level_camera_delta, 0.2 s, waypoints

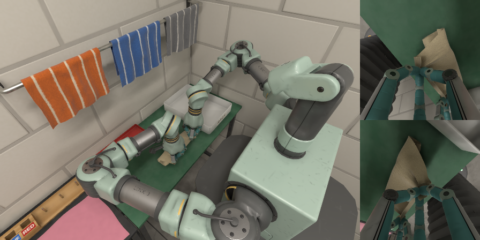R 35 736 603, -9 99 -10, 80 1 -59, 0, tips 0 -7 142, 8 1 143, -8 4 142. L -38 737 489, 7 99 8, -80 1 60, 0, tips 0 8 143, 8 -3 143, -6 -5 143. Base. Camera 1625, -2 72 70, 100 3 0

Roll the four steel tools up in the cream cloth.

R508518494500500500527t500522485i469486473m529484474 L508520494500500500526t500478484i471516474m529517473 B500500500
